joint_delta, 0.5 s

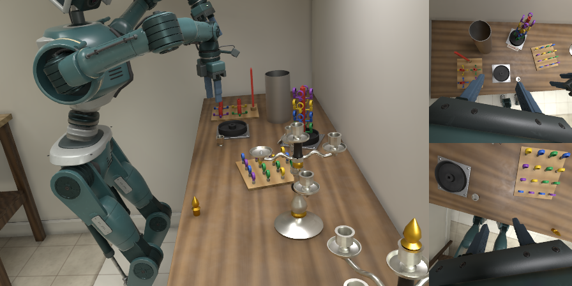R joints 109 15 -105 96 -73 79 46, 426 -10 1033, 0 0 -100, 51 -86 0, 52. L joints 146 63 -121 117 -75 77 36, 437 262 1186, 41 -10 -91, -25 -97 0, 68. Torso joints 426. Base. Camera 517 -1272 1439, -8 91 -41, 99 4 -10

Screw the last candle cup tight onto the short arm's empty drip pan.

R403364448392438423535500 L500500500499500500499500
